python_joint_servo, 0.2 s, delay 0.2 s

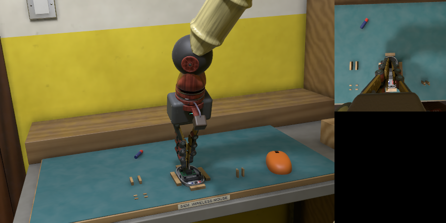R joints -29 -6 43 103 -31 27 66, 516 196 68, 35 -8 -94, -18 -98 1, 7. Torso joints 155. Camera -240 569 429, 88 -39 -28, -42 -91 -7
arm.servo_j([-0.506, -0.098, 0.745, 1.803, -0.541, 0.469, 1.144])
arm.gripper.move(0.007)
torso.move(0.155)

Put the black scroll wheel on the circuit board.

arm.servo_j([-0.506, -0.095, 0.752, 1.801, -0.549, 0.463, 1.152])
arm.gripper.move(0.028)
